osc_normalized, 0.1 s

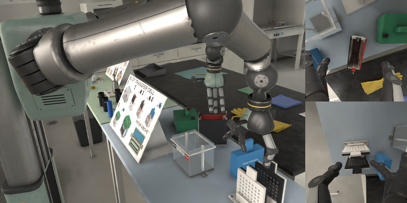R 584 -197 199, 0 1 -100, -28 96 1, 69, tips 0 -45 145, 23 103 129, 0 42 146, -23 103 129. L 603 206 192, -3 -1 -100, 17 99 -1, 126, tips 0 75 145, 23 -102 129, 0 -74 147, -23 -103 129. Base. Camera 232 -805 643, 10 92 -37, 99 -14 -7

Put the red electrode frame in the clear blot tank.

[0.000, 0.000, 0.000, 0.000, 0.000, 0.000, -0.10, 0.000, 0.000, 0.000, 0.000, 0.000, 0.000, 0.000, 0.000, 0.000, 0.000, 0.000, 0.000, 0.003, -0.004, -0.009, -0.008, -0.016, -0.022, -1.00, 0.000, 0.000, 0.000, 0.000, 0.000, 0.000, 0.000, 0.000, 0.000, 0.000, 0.000, 0.000, 0.000, 0.000, 0.000]
